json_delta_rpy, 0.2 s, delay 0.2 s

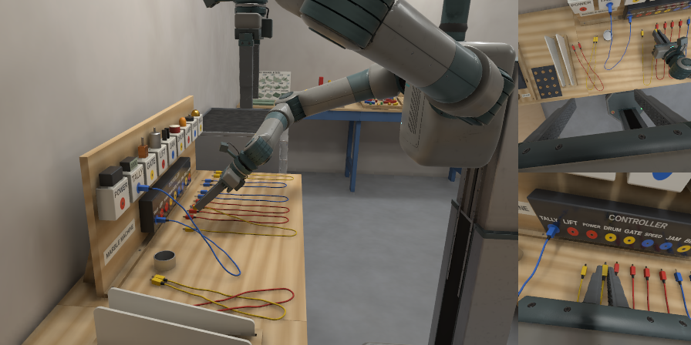R 720 -86 68, 71 1 -71, 1 -100 0, 12. L 531 228 457, 0 0 -100, 0 -100 0, 128. Base. Camera 439 1114 583, 8 -95 -31, -100 -8 1

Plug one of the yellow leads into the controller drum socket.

{"right": {"position": {"x": 3.5, "y": -0.1, "z": -7.3}, "grip": 0.00}}
